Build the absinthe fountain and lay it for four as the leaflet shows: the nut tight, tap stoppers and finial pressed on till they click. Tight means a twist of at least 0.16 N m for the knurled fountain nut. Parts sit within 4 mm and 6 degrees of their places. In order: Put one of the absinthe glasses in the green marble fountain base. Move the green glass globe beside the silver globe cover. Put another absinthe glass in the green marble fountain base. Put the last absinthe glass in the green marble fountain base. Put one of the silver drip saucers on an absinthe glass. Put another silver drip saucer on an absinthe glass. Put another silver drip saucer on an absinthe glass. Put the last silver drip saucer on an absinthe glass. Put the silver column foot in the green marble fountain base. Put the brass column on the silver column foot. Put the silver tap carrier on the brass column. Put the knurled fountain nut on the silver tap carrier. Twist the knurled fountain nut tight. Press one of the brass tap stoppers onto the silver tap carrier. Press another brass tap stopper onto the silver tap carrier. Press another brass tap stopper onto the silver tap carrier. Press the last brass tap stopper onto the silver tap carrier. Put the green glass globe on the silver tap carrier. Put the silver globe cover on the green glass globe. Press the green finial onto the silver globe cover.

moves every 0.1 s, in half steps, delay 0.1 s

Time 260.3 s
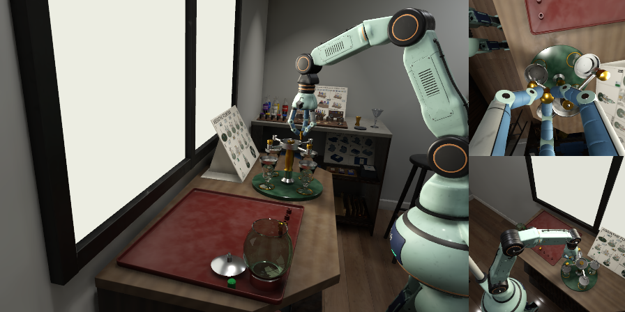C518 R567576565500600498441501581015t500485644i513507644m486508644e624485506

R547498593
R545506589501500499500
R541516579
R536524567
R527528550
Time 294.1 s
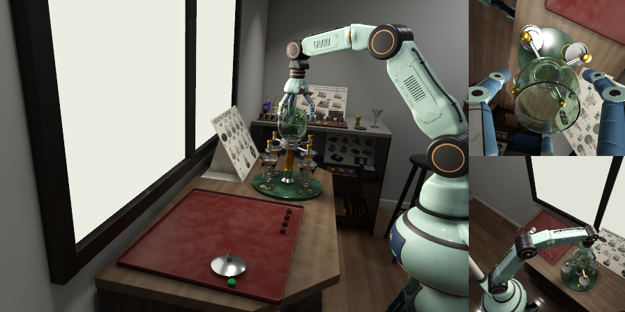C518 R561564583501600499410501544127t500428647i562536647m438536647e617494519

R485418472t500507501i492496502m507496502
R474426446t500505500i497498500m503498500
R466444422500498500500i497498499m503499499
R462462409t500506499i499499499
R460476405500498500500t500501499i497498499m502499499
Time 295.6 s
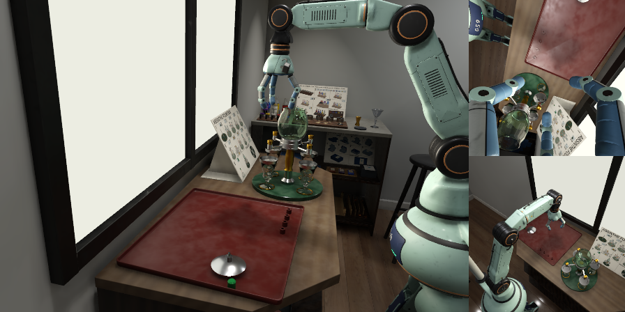C518 R533544516501600499408501539080t500452647i542524646m459523646e616485491

R460522405499496501500t500509500i491495500m509495500
R460526405t500504499i495497499m506497499
R462532406497498500500t500511498i487493497m513493497
R462538406500496500500t500505500i496498500m504498500
R463542411t500509501i493496501m507496501
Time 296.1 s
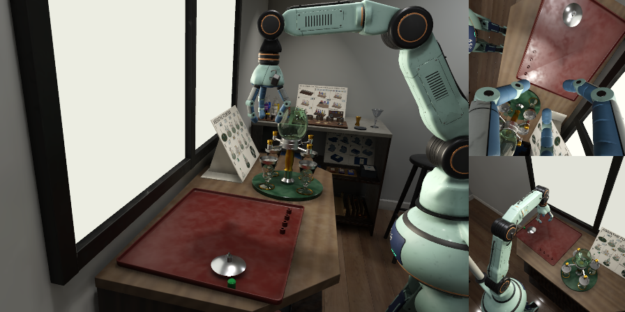C518 R523551490501600499407501537055t500463646i530518645m470517645e610487483

R465546412499498501500t500502500i497498500m503498500
R465552415t500509497i487493496m512493496
R466560419499496501500t500505500i497498500m503498500
R468566423499496501500t500502501i499499502m501499502
R471572426t500501502i501500503m500500503
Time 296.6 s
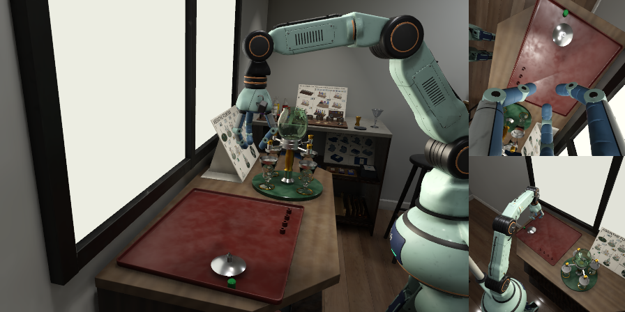C518 R513566466501600500406501534037t500472645i522513645m478513645e600493475

R474576431499498501500i500499500m500500501
R474582437499496501500t500510497i488493495m511494495
R476586441t500501500i499499500m501499500
R479590447499498501500t500506498i491495497m509495497
R482592452t500497501i505503502m496503502
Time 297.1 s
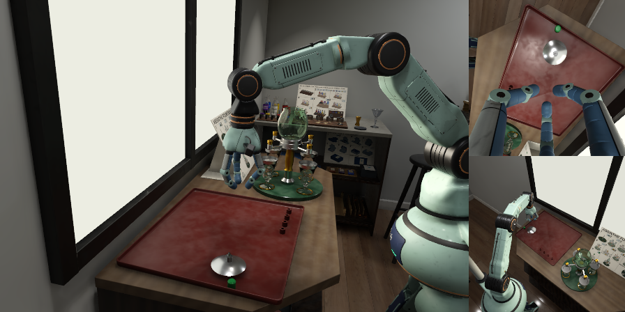C518 R506588449501600499405501532028t500477645i518510645m482510645e590504467

R483596457499498501500t500498501
R486596462
R488590472499498501500
R492580479i501501501
R495566485
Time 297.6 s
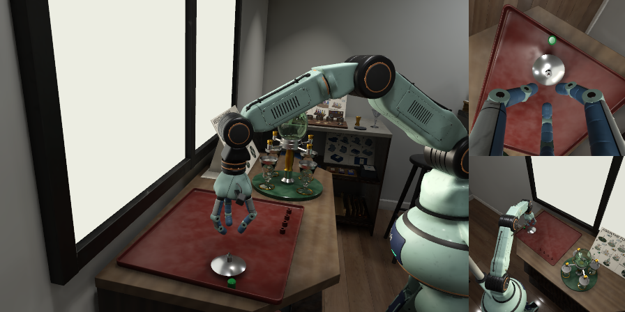C518 R502613439500600499405501530034t500475646i522512646m479513646e580517460

R497552492
R498532496
R499514499
R500504500500498500500
hold
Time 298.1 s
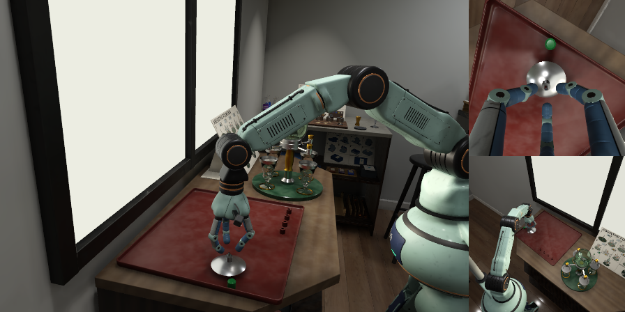C518 R502623437500600499405501530035t500475646i522513647m479513646e577523458

hold
R501516499
R503534497t500505500i495497500m503498500
R503540497
R501534499t500505500m503498500
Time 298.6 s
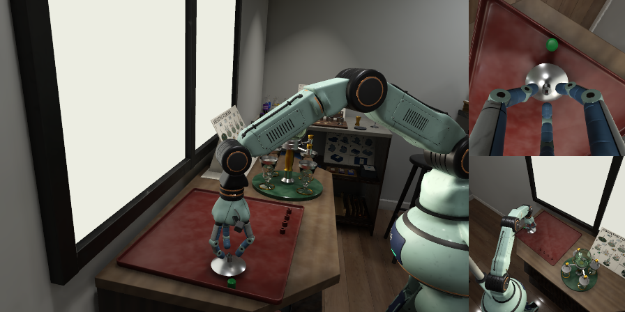C518 R502628436500600499404501530031t500477646i520512647m480512646e576525458

R500520500t500501500i497499499
Rt500506498i491495496m508495497
Rt500503499i496498498m503498499
Rt500507497i492495496m508495496
Rt500502501i504502502m497502502
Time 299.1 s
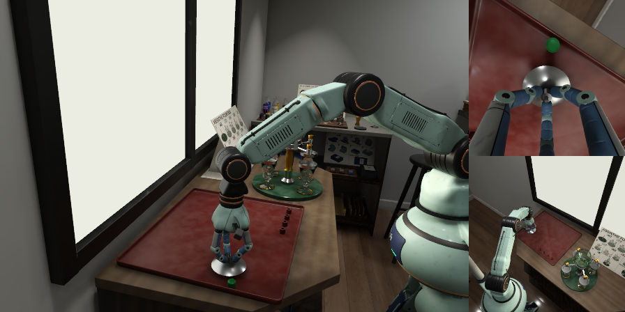C518 R502632436500600499404501530016t500484645i513507644m485508645e575527458

Rt500499502
Rt500502500i496498499m504498499
Rt500510495i486492493m515492493
Rt500515492i480488488m521488488
Ri483490490m518490490
Rm517490490
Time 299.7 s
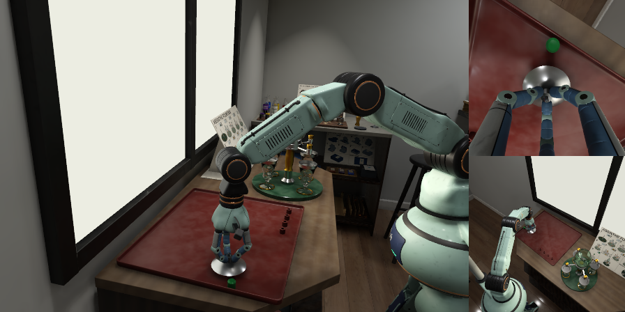C518 R502632436500600499404501530012t500486645i512506645m487507645e575527458

hold
hold
R501470501
R503438506
R507412510500502500500
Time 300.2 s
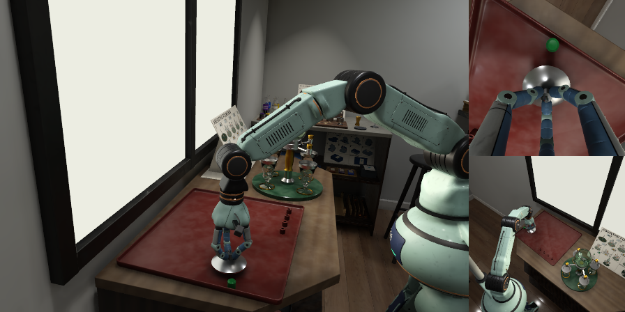C518 R502627436500600499404500530012t500486645i512506645m487507645e576526458

R513400515500504500500
R516396521
R519394526501502499500
R524396530501504499500
R525400535
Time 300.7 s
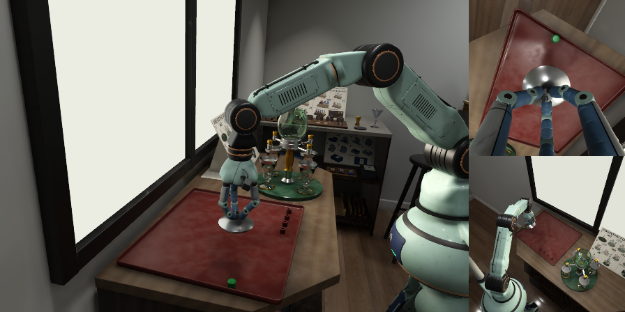C518 R506600442500600499405500532012t500486645i512506645m487507645e585510462

R528402540500504500500
R531406546
R533410550500504497500
R534414557
R537420563501504499500
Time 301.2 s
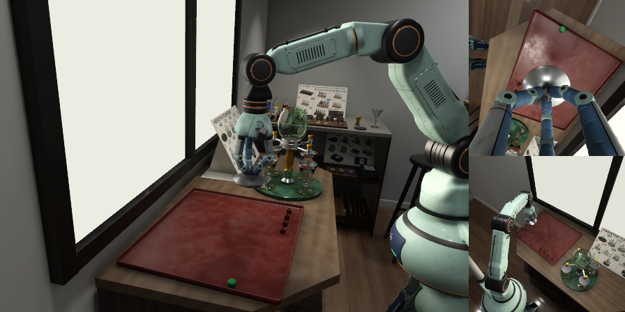C518 R515575454500600498406500535012t500486645i512506645m487507645e598496469

R540422568
R542430572501504499500
R542436578
R541442582499504499500
R542446586499504499500
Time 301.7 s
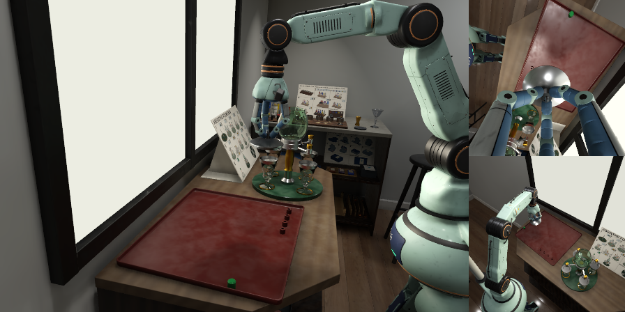C518 R524557471499600499407500538012t500486645i512506645m487507645e611486476

R544454588501504499500
R542460589501504499500
R541466594501504499500
R540470598501504499500
R538474599501504499500
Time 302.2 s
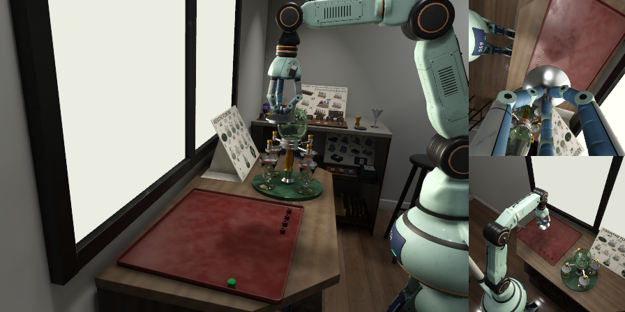C518 R537544499500600498409501541012t500486645i512506645m487507645e622481483

R537478598501504499500
R536482599501504499500
R533484602503504500500
R531486604503504500500m516489490
R530488602501504499500
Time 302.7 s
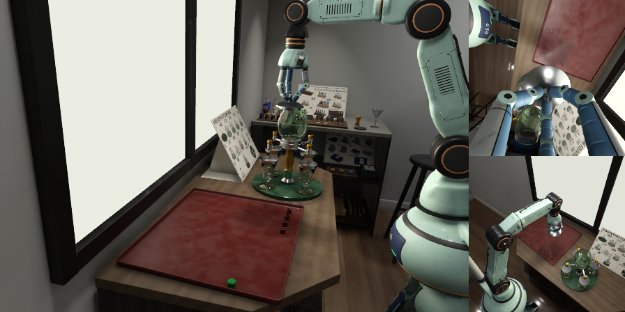C518 R547539526499600498411500545012t500486645i512506645m487507645e626480490

R529492604
R527494605501504499500
R524498605
R524502605500504500500
R523508604
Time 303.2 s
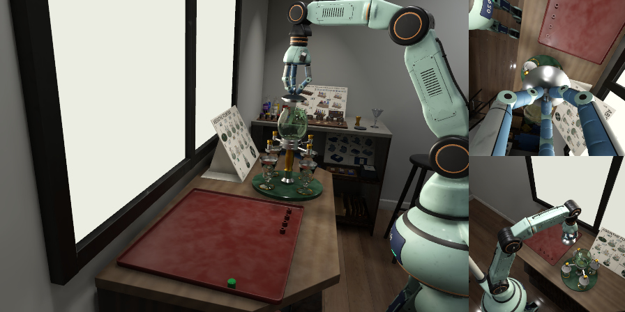C518 R554537555500600498412501548012t500485645i511506645m487507645e622484501

R524514603503502500500
R520522593503502500500
R516528576501502499500
R512532558501502499500
R508532538
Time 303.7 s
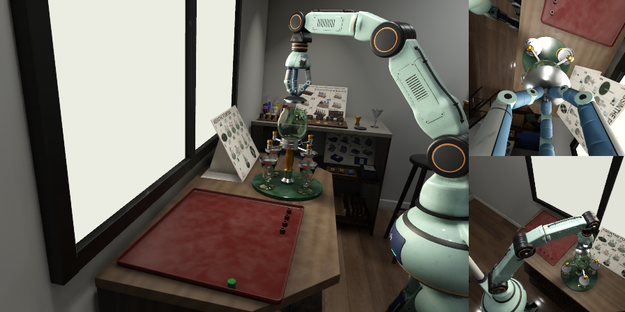C518 R560543579500600498413501549012t500485645i511506645m486507645e618493516

R503522520
R502512507
R500504500i485490490m517491489
hold
hold
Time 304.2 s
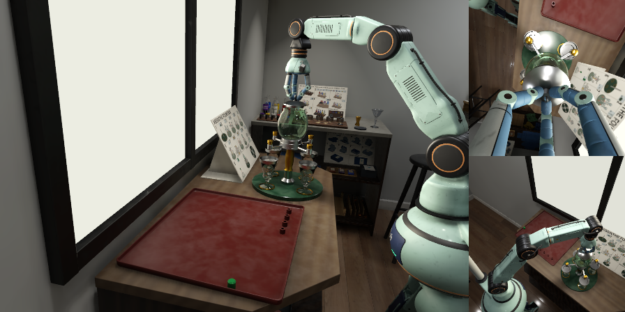C518 R560547583500600498413501550012t500485645i511506645m487507645e617495520

hold
R500502500
R500508500
R500510500
R500510500
